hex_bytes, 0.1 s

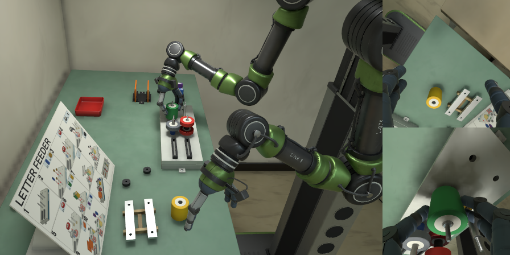R -24 685 1159, 20 97 -15, 70 -3 72, 45, tips 0 -32 145, 12 30 147, -12 31 147. L 101 597 531, 0 100 0, -78 0 -62, 122, tips 0 70 146, 12 -69 147, -12 -69 147. Base. Camera 773, 5 55 83, 100 -9 0

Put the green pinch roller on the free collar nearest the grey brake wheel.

7FD8017F28008008009EA8007EE8028008118028008118026F97D486A7FE8018172DB8007D97FB8008327F98008317F9800800800
